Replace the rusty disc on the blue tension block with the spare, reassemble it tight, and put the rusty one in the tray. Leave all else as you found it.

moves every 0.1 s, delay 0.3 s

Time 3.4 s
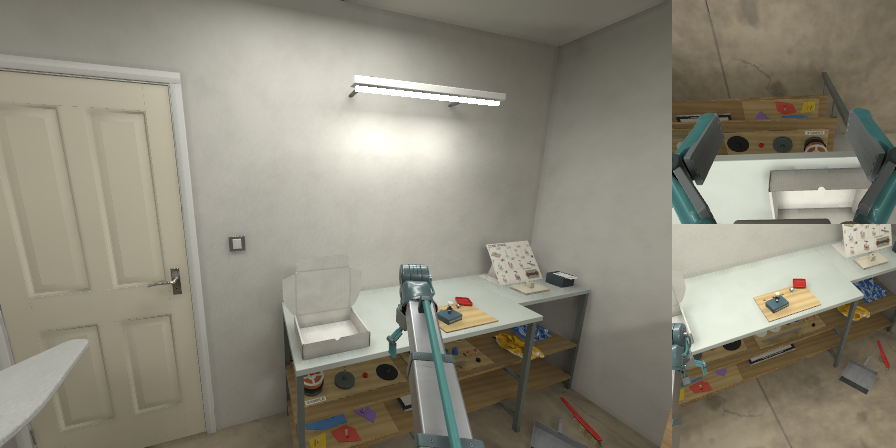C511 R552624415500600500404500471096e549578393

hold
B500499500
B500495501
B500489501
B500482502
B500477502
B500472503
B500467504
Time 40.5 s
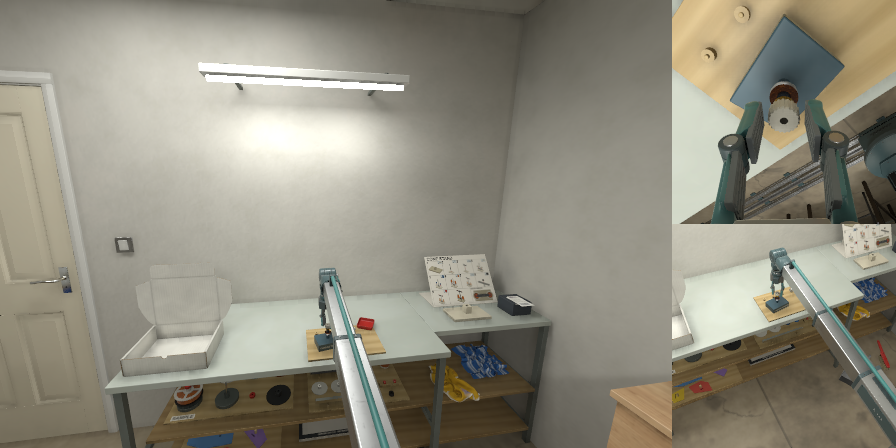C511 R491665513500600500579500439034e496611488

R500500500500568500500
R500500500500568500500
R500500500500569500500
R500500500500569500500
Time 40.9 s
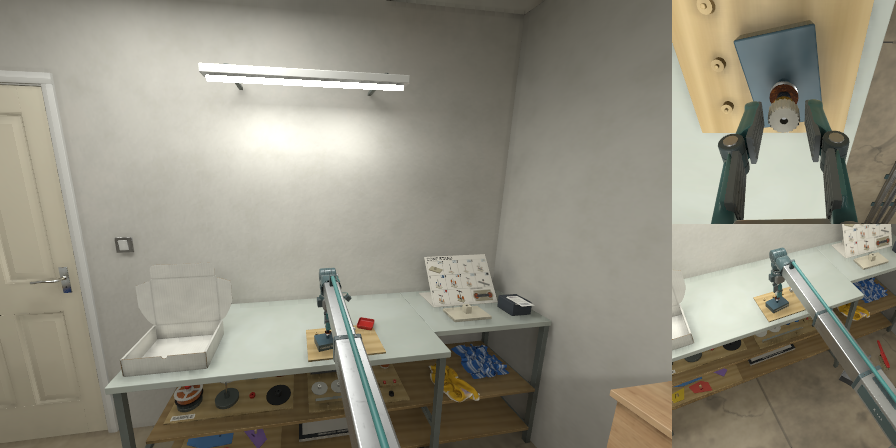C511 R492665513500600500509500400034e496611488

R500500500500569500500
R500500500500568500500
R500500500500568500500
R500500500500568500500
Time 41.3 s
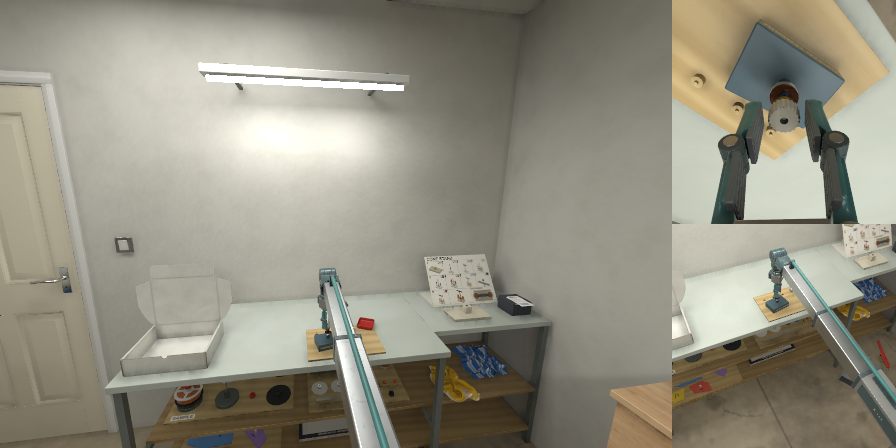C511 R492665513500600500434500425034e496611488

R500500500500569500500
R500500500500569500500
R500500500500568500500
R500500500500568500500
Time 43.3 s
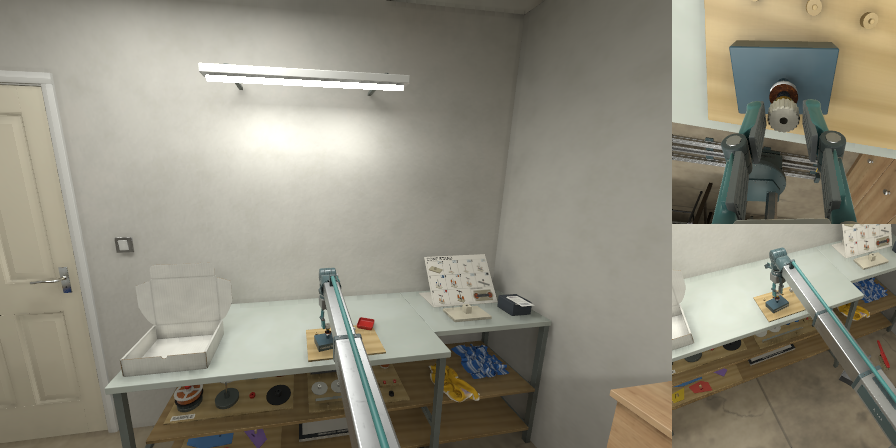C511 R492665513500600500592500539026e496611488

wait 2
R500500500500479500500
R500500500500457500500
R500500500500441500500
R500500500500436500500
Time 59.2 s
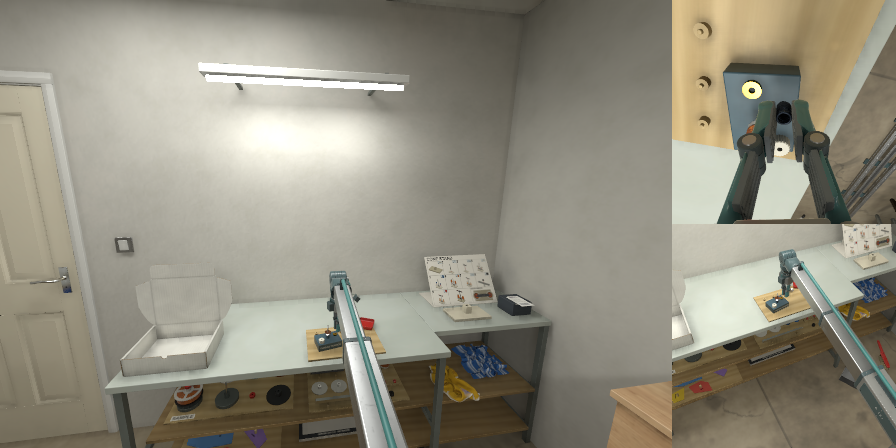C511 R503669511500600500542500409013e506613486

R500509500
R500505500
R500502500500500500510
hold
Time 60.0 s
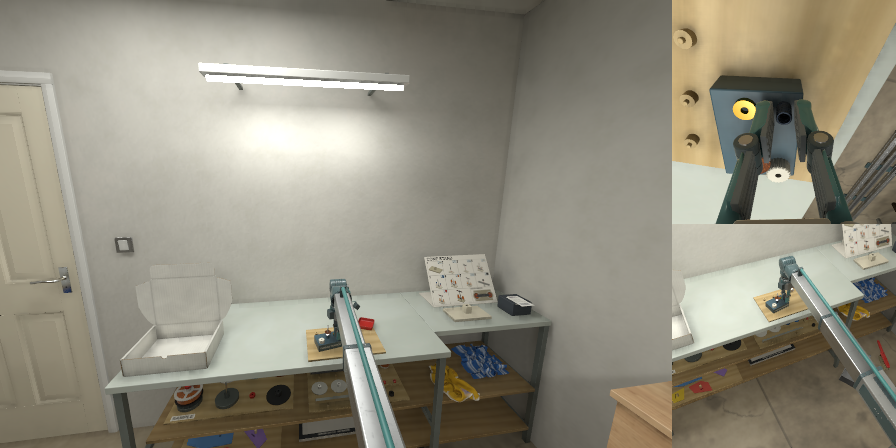C511 R503676511500600500542500409021e506622486

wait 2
R500499500
R500497500
R500493500
R500488500
R500481500
R499474500499500500516
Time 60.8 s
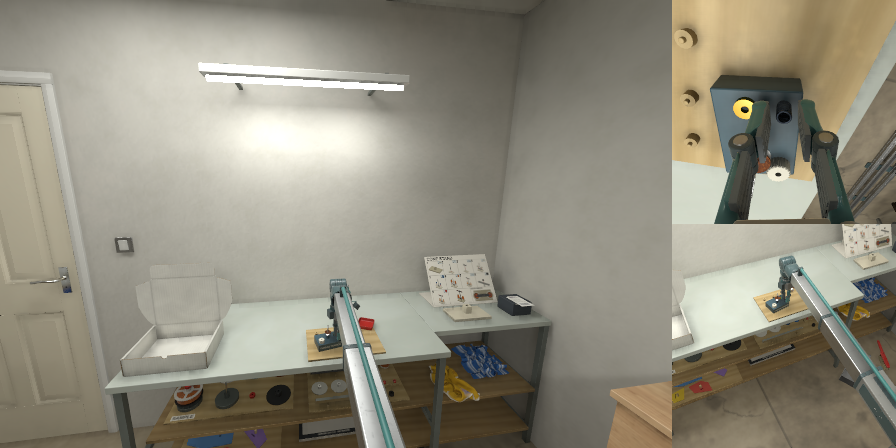C511 R503676510500600500542500409023e506621486

R494469501
R488468503
R479473504
R474481505
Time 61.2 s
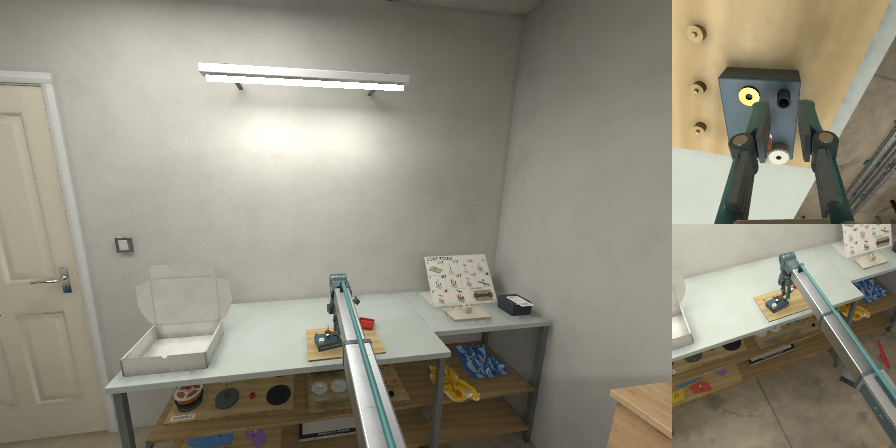C511 R503669510500600500542500409023e506616486

R474493505
R480505504
R488518503
R494526501
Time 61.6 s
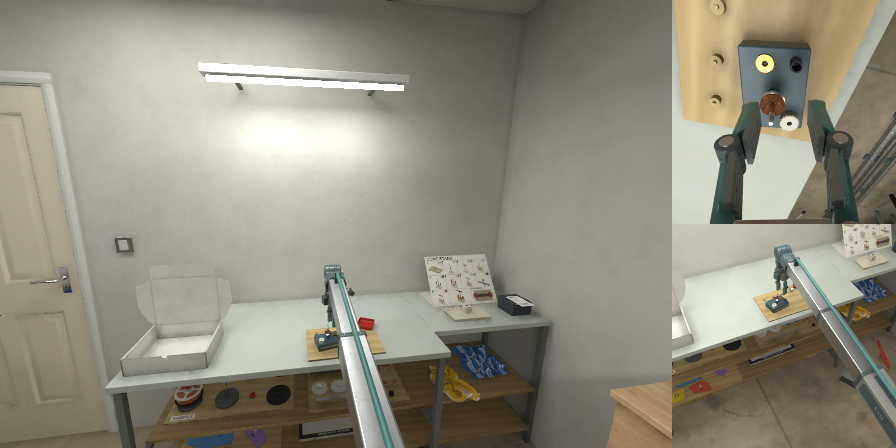C511 R496660512500600499542500409039e501607487

R498526500
R499522500
R500516500
R500511500
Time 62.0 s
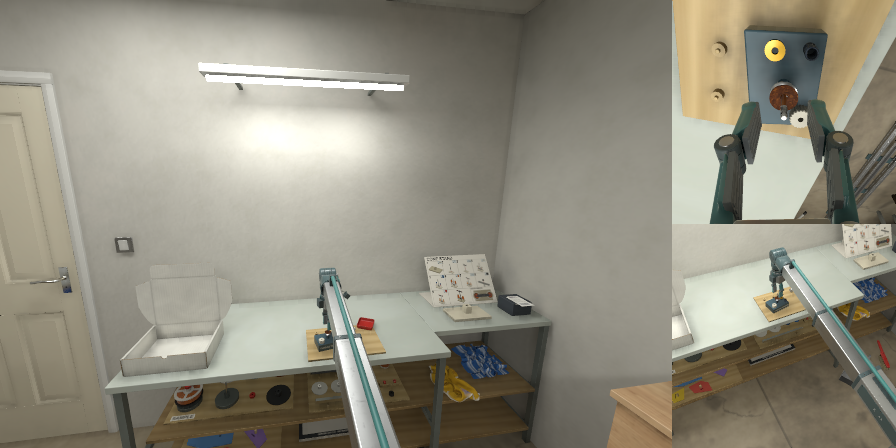C511 R492666513500600499542499409039e496611489

hold
R500504500
hold
R500501500
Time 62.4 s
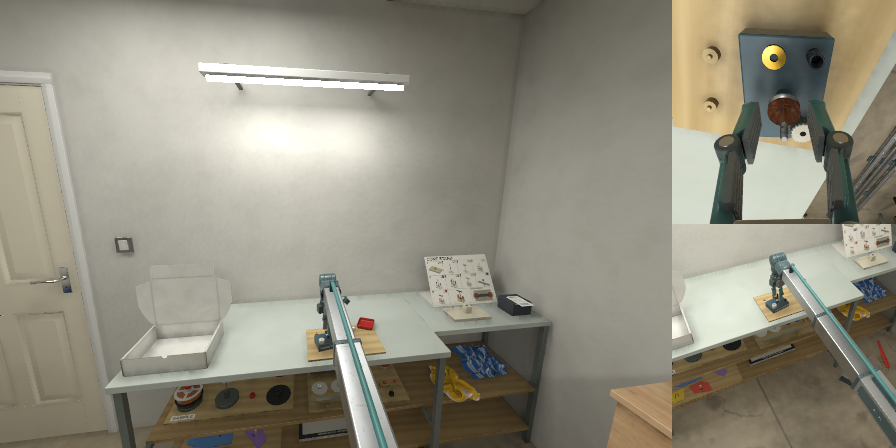C511 R491671513500600499542499409039e496617489

hold
hold
R500500500500500500484
hold
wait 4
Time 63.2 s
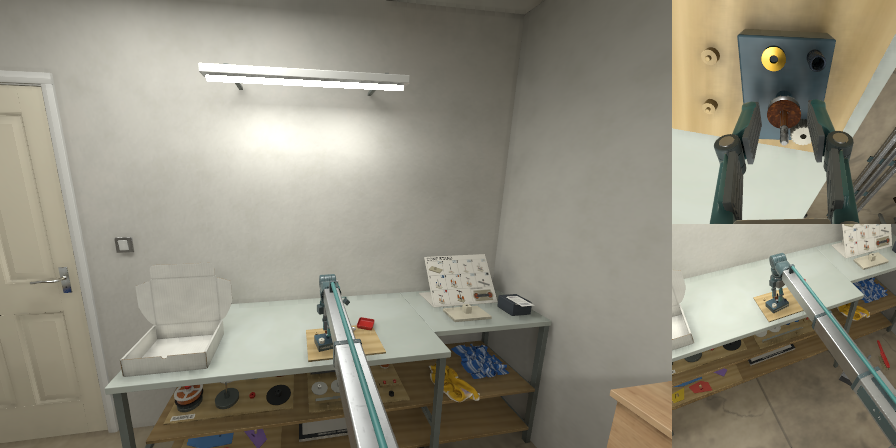C511 R491672513500600499542500409039e496618489

hold
hold
R500498500500500500493
R500495500500500500504
R500490500
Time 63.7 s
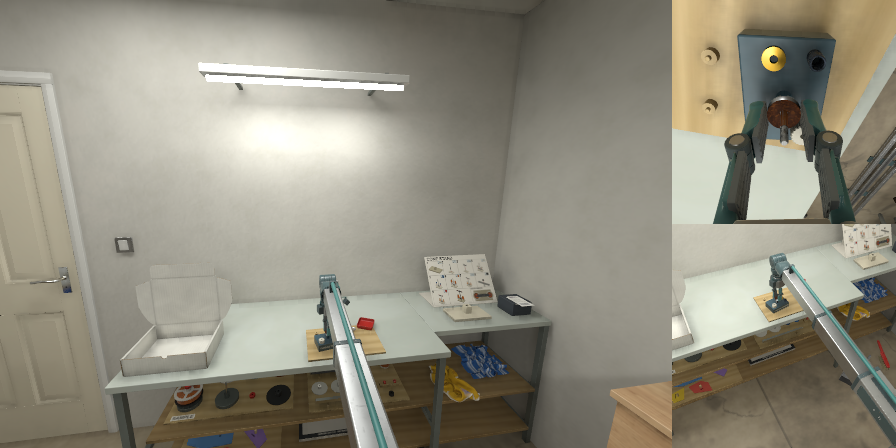C511 R491672513500600499542500409027e496618489

R500485500
R500483500
R500485500
R500490500
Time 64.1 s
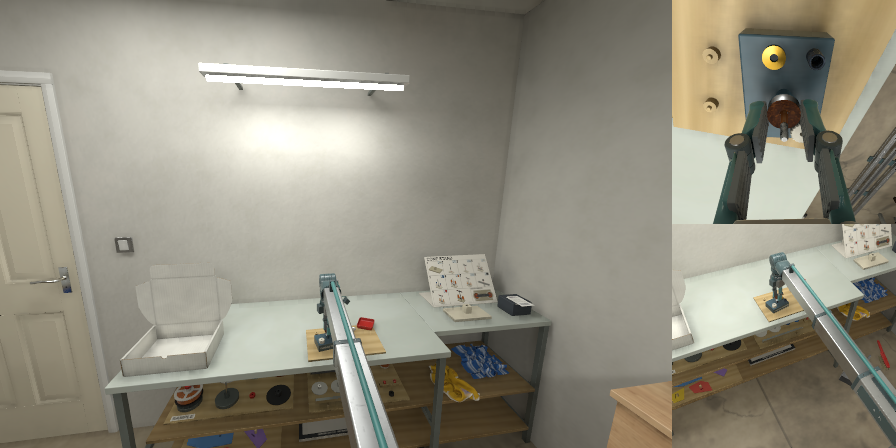C511 R491671513500600499542500409027e496617488

R500495500
hold
hold
hold
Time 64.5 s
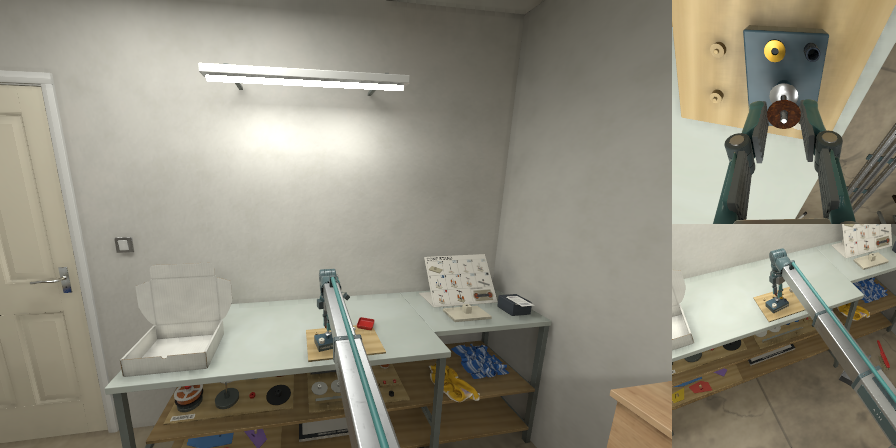C511 R491666513500600499542500409027e496612489

R500498500
R500496500
R500492500
R501489501
R504488503501497498500
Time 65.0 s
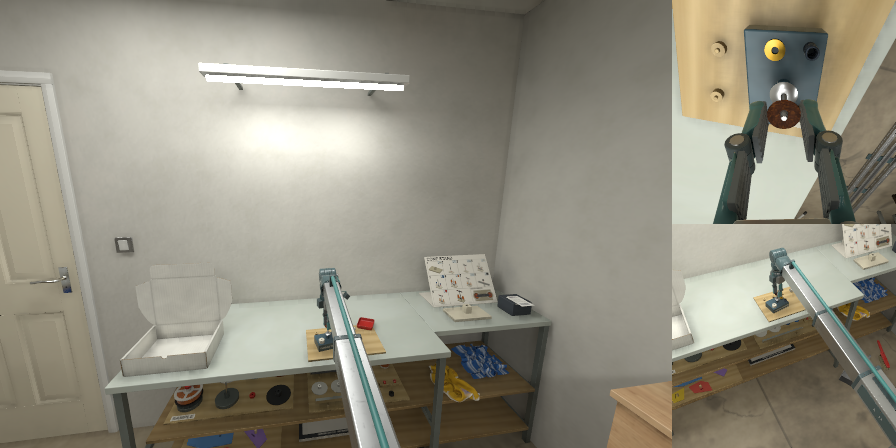C511 R491665513500600499542500409027e496611489

R508488506502492496500
R516490512504487494500
R524492519506484492500
R533495526507482491500
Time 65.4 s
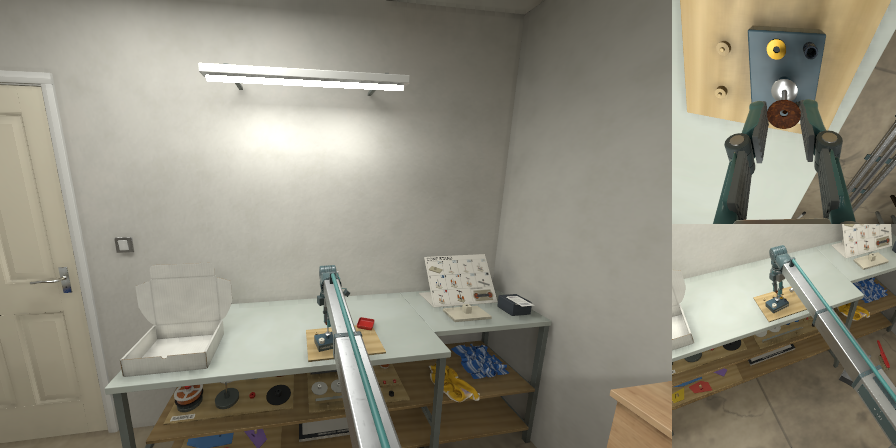C511 R492661513501600500544500410027e496608489

R539498530507481490500
R545500534507480491500
R548502535508480491500
R550504534509481492500
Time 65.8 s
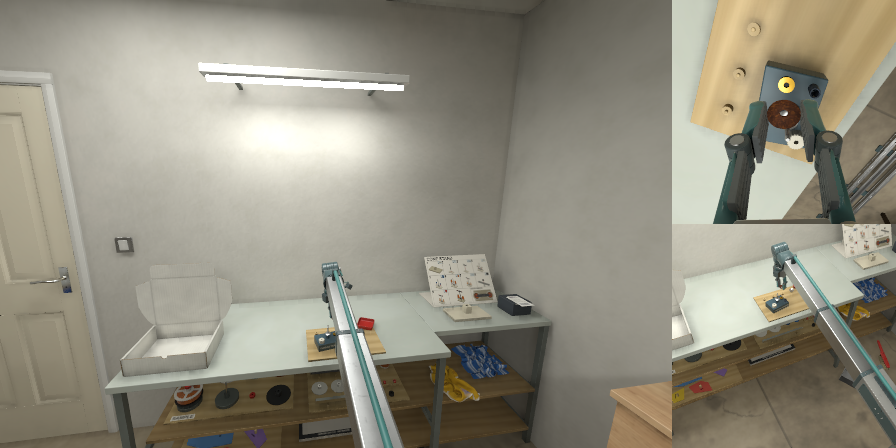C511 R501659520509599508560500420027e498606491

R549506531509481493500
R549509530510481493500
R545511530510480494500
R541514530510480494500
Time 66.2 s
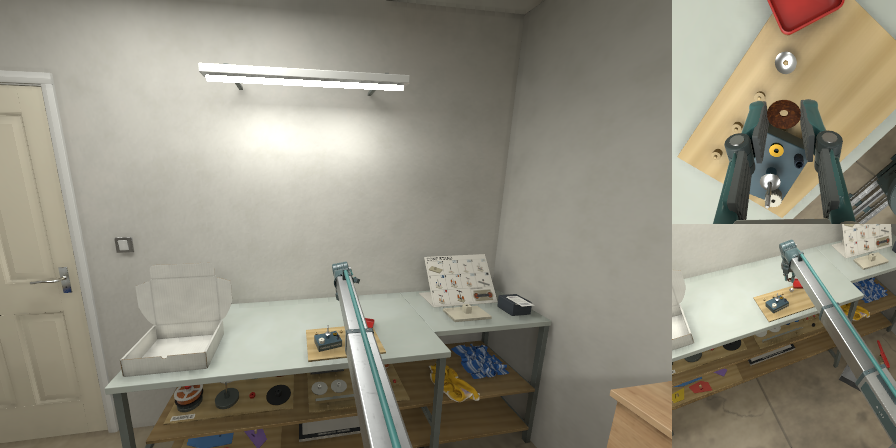C511 R517660532516597520577500437027e509608496

R534516529510481495500
R526519524509484496500
R518520518508487497500
R510522510505492498500
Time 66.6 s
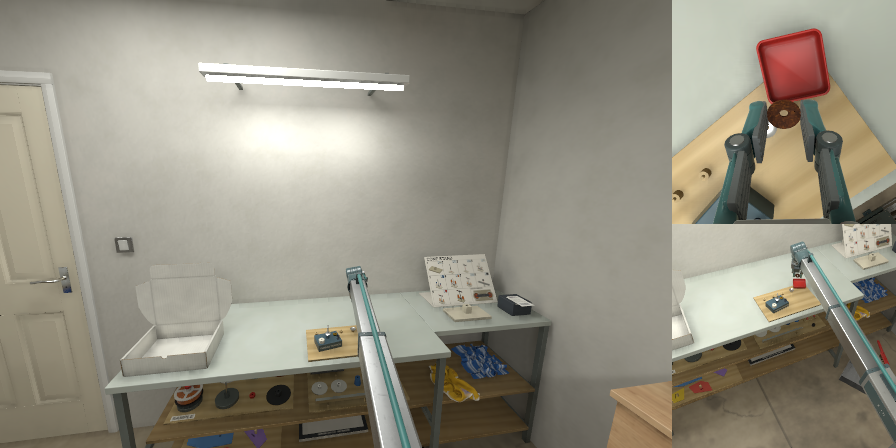C511 R533664543517592535590500457027e523613498

R505522504
R500519501
R499514500
R499509500
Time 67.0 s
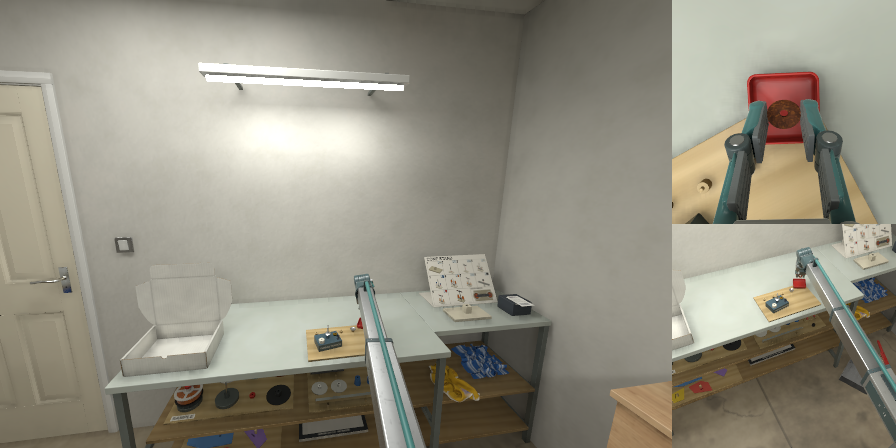C511 R539671548514589544595500470027e531621498

R500505500
hold
hold
hold
